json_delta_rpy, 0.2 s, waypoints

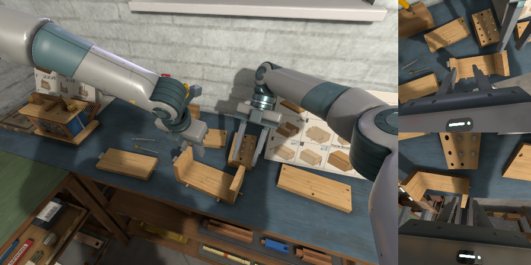R 631 -64 132, -58 11 -81, -17 -98 -1, 50. L 606 97 157, 31 -6 -95, -18 -98 0, 50. Base. Camera 226 -61 636, 67 24 -70, 30 -95 -4

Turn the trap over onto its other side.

{"right": {"position": {"x": -6.4, "y": 0.5, "z": -9.0}}}
